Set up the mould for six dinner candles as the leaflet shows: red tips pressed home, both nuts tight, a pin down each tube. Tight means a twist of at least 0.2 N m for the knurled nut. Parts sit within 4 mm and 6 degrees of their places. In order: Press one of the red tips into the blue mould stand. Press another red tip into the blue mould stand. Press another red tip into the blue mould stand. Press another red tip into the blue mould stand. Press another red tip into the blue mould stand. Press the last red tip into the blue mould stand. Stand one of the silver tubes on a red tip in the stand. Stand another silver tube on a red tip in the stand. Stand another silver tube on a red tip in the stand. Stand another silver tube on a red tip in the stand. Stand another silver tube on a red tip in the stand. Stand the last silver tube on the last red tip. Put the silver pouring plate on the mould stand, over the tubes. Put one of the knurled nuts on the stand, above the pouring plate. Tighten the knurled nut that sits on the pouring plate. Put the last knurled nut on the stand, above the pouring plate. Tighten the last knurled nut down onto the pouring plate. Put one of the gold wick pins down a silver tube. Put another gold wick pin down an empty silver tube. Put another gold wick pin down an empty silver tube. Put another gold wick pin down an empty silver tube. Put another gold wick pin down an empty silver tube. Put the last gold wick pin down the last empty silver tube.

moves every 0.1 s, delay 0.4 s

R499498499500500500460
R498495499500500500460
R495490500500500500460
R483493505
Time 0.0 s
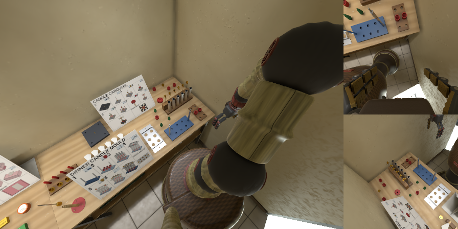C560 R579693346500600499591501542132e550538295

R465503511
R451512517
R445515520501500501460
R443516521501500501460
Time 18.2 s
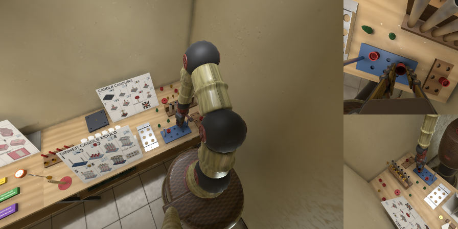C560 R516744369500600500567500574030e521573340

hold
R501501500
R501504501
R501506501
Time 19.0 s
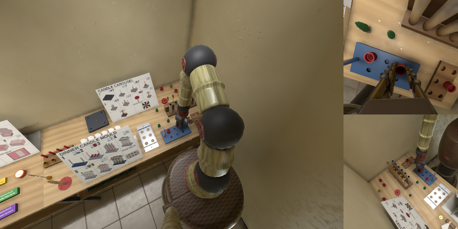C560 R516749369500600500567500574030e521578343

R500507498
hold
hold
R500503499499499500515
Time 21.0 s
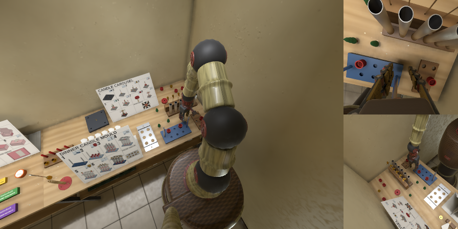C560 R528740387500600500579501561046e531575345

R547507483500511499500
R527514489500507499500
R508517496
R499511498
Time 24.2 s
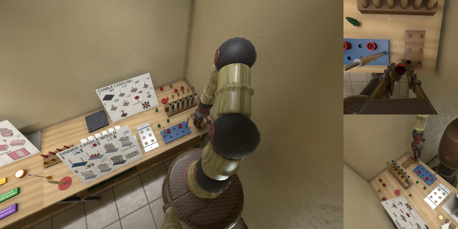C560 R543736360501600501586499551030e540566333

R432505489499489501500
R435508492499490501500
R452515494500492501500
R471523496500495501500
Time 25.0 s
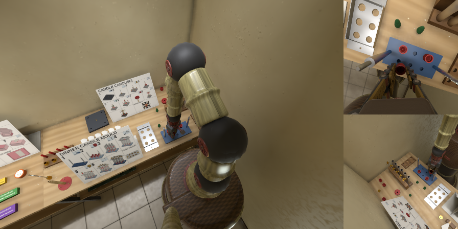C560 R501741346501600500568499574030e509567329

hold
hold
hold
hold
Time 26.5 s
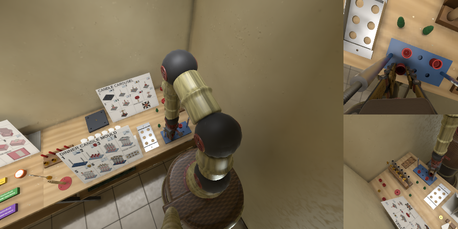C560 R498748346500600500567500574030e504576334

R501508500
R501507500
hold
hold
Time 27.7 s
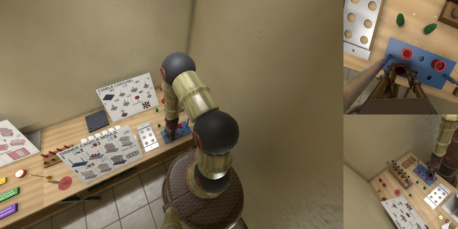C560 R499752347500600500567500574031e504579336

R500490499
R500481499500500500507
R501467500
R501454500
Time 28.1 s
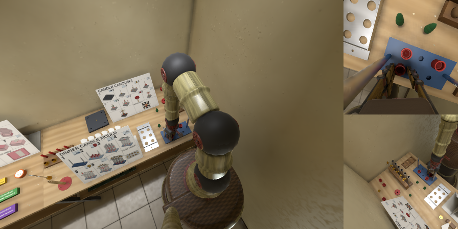C560 R499752347500600500567500574039e504579335

R501443499
R501436499
R501433500
R501434503
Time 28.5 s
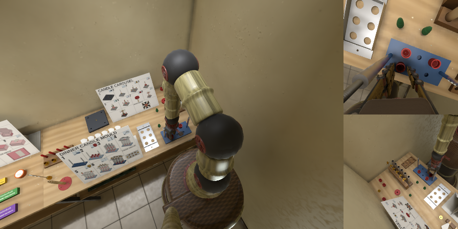C560 R499742346500600500567500574039e507568328

R498438513500500500500
R495444526500501500500
R492458543500503501500
R489473556501505501500
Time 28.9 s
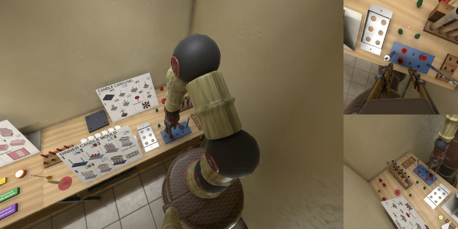C560 R498716347500600501567500574046e515547309

R488486563501506501500
R488491565502506501500
R488495564502505502500
R489499562503505502500
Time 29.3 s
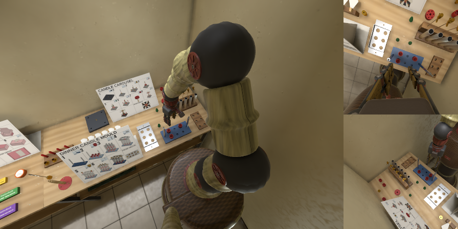C560 R496697358499600502568499573046e519541303

R489505561503505502500
R488510562503505502500
R488516561503505502500
R488521560504506502500
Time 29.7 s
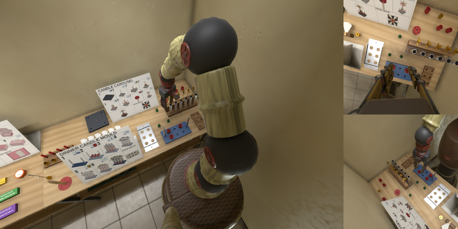C560 R490693387497600503575500566046e516548319

R488526558504506502500
R489529556504506502500
R489533554504505502500
R490535552504505502500
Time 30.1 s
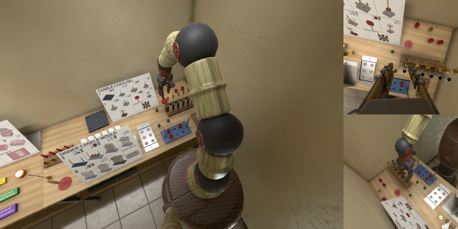C560 R486697410496600506579500561046e513557332

R490536551504505502500
R490537551504505502500
R490537549504505502500
R491538546504506502500
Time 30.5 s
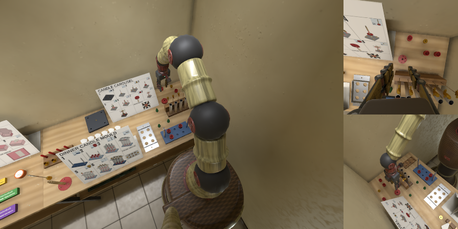C560 R480712437494599509584500554046e508581352

R493542534504504502500
R496546519
R498537507
R500524501
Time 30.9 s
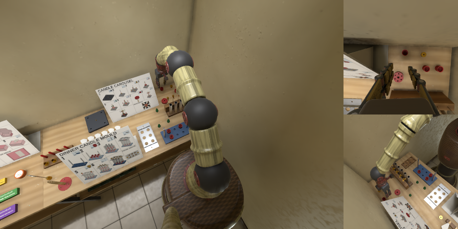C560 R477726456493599512588500548046e506599362

R500510499
hold
hold
hold
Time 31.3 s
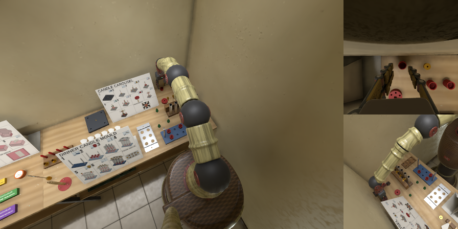C560 R475744465493599514589500545046e505621368

hold
hold
R500497498
R500497497
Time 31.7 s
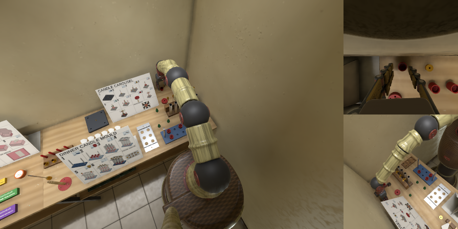C560 R475747466492598516589500545046e505623369

hold
hold
hold
R503500501
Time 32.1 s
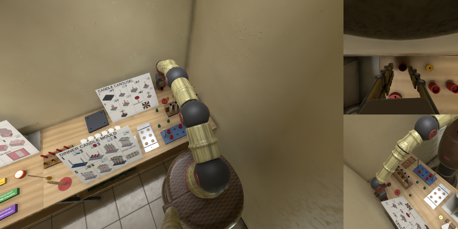C560 R475747466492598516589500545046e505623368

R505503503
R505509502
R502513500500500500494
R500513499
R500509498500500500470
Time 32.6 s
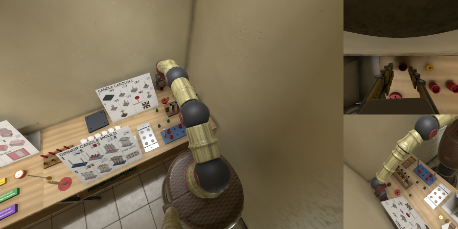C560 R475747466492598516589500545046e505623369

R500503498
R501500498
hold
hold
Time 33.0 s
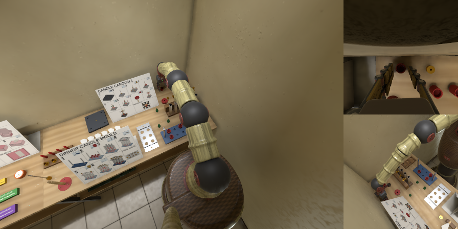C560 R476753467492599515589500545046e506629369

hold
hold
hold
R500491498e499509499
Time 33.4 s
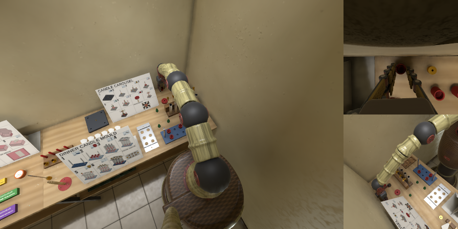C560 R476754467492599515589500545031e506630370

R500480498e500501498
R500462498
R501448497
R506445486500501500500
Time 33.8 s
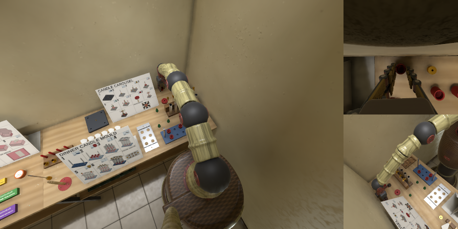C560 R476754467492599515589500545031e506630369

R511449474499502500500
R516453464499504500500
R519458457499506500500
R520462452499507500500
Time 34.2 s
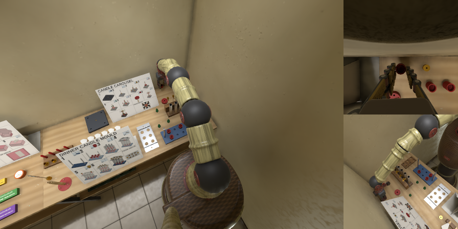C560 R476738466492598516589500545031e507613365

R521463450498506499500
R522464449498506499500
R523466448498506500500
R524469446498507500500
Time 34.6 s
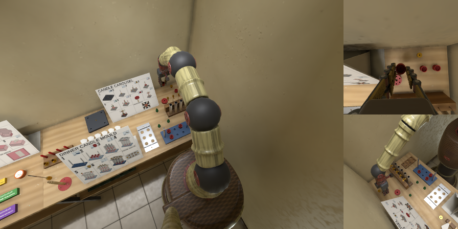C560 R482722453492598518592500540031e510593357

R524471445498507499500
R524476443499507499500
R525481442499506500500
R526487440498506500500
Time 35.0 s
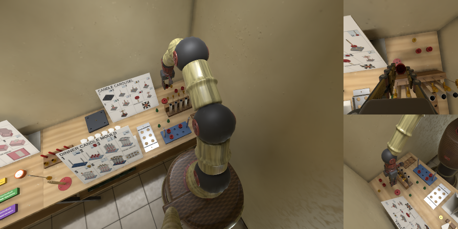C560 R490707432494598518595500532031e515571342

R526492440498506500500
R526499440498507499500
R526504440499507499500
R526508440499506500500
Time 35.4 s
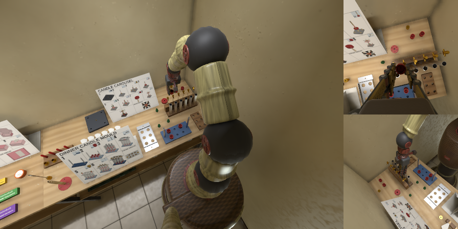C560 R500697409496598519597500522031e520555324

R526511440499506500500
R524520445499506500500
R521533451499506499500
R515546466
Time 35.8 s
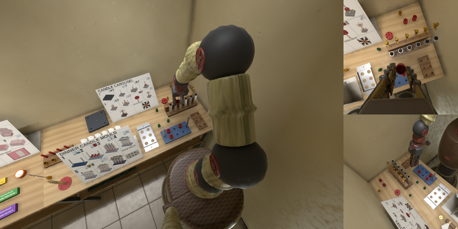C560 R511697382498598518599500512031e526545305

R509556482
R504561492
R501562497
R501554498
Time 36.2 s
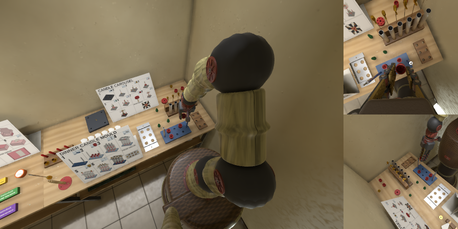C560 R520708361499598518600500504031e528548304

R501543498
R501531499
R500522500
R500512500
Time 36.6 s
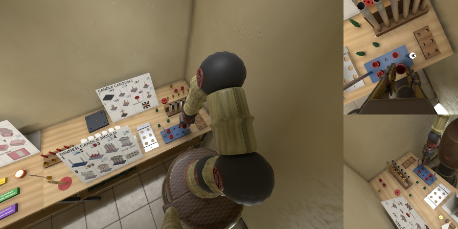C560 R522735356500599516600500504031e527570311

hold
hold
R501498500
hold
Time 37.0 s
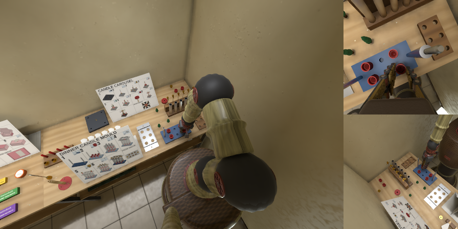C560 R522748357500599517600500504031e527581312

R499500500
R497502499
R498505498
R500506498
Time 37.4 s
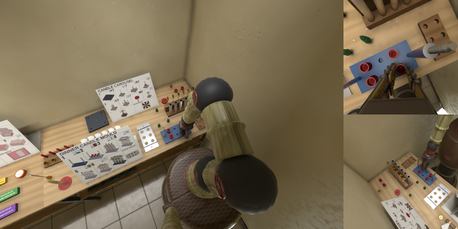C560 R522748357500598518600500504031e527581311

R500507499500501501500
R500509499
R500509499
R500508499
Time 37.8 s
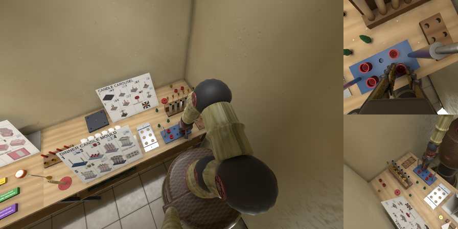C560 R521750357500598518600499504031e527584310

hold
R500508500
hold
hold
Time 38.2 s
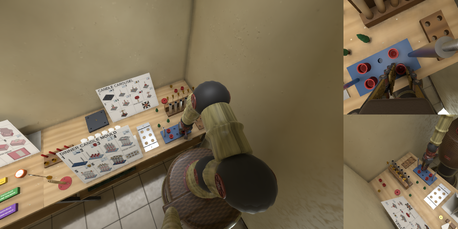C560 R521752357500598518600500503031e526585312

R500504499500500500514
R500500499500500500508
hold
hold
hold
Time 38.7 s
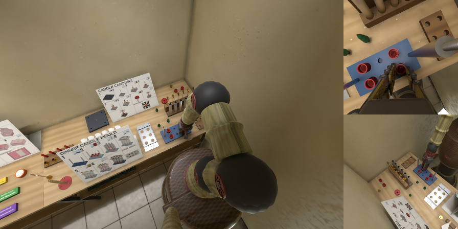C560 R521752358500598518600500503031e526585311

hold
R501499499
R501497499
R501490499
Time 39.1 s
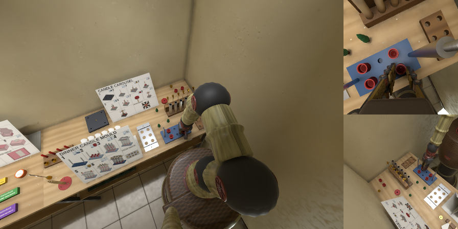C560 R521752357500598518600499503036e527585310

R501480500500500500507
R501465500
R501453499
R500443499
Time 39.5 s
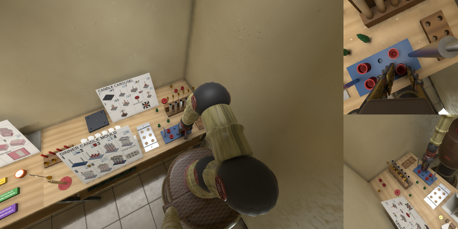C560 R521751356500598518600500503039e527584310

R500438500
R500435501
R501434503
R499438514498500500500
